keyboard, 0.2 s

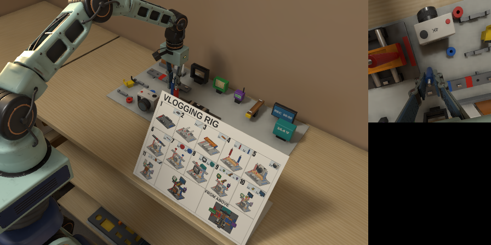R -1 843 1110, 1 100 0, -80 1 60, 19. Base. Camera 912, 3 69 73, 100 -5 0

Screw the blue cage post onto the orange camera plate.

> r7 x19
